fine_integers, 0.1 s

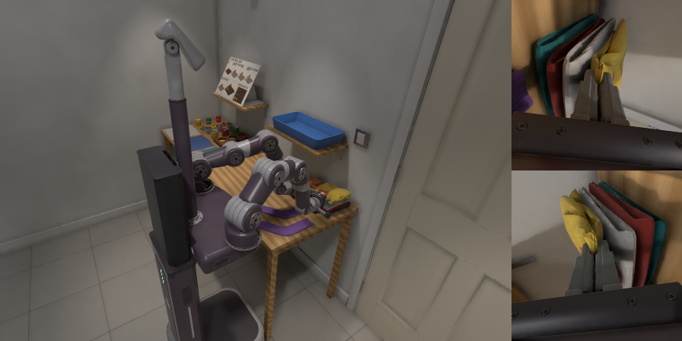R 650 -49 83, 93 19 -33, -32 -6 -95, 7. L 645 51 81, 92 -20 -35, 34 -8 94, 8. Base. Camera -328 -836 951, 48 72 -50, 84 -55 2
65025,-4869,8271,-15571,12760,-9061,686,64483,5107,8144,15857,12738,8926,756,0,0,0

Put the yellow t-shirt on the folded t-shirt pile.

64832,-4832,8210,-15584,12775,-9055,585,64368,5079,8036,15877,12747,8911,632,10,-23,0
